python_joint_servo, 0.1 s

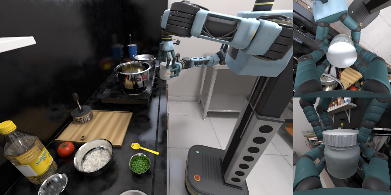R joints -7 37 -22 117 115 -29 6, 439 -47 209, 47 88 0, 88 -47 0, 72, tips 19 -43 131, 19 44 131, -19 45 131, -19 -44 131. L joints 104 8 -99 85 -76 84 -149, 441 -44 263, 0 0 -100, -71 70 0, 60, tips 19 37 130, 19 -39 131, -19 -38 131, -19 37 131. Torso joints 796. Base. Camera 291 756 535, 29 -79 -54, -95 -31 -5
right.servo_j([-0.125, 0.647, -0.382, 2.039, 2.005, -0.513, 0.112])
right.gripper.move(0.072)
right.move_thumb(0.019, -0.043, 0.131)
right.move_index(0.019, 0.044, 0.131)
right.move_middle(-0.019, 0.045, 0.131)
right.move_ring(-0.019, -0.044, 0.131)
left.servo_j([1.815, 0.134, -1.724, 1.490, -1.321, 1.474, -2.596])
left.gripper.move(0.060)
left.move_thumb(0.019, 0.037, 0.130)
left.move_index(0.019, -0.039, 0.131)
left.move_middle(-0.019, -0.038, 0.131)
left.move_ring(-0.019, 0.037, 0.131)
torso.move(0.796)
base.move(0.000, 0.000, 0.000)

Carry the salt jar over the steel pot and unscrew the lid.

right.servo_j([-0.124, 0.646, -0.381, 2.037, 2.009, -0.519, 0.110])
right.gripper.move(0.057)
right.move_thumb(0.019, -0.015, 0.127)
right.move_index(0.019, 0.001, 0.121)
right.move_middle(-0.019, 0.001, 0.121)
right.move_ring(-0.019, -0.001, 0.121)
left.servo_j([1.818, 0.140, -1.722, 1.495, -1.320, 1.477, -2.600])
left.gripper.move(0.045)
left.move_thumb(0.018, 0.020, 0.127)
left.move_index(0.019, -0.009, 0.125)
left.move_middle(-0.019, -0.010, 0.125)
left.move_ring(-0.019, 0.011, 0.125)
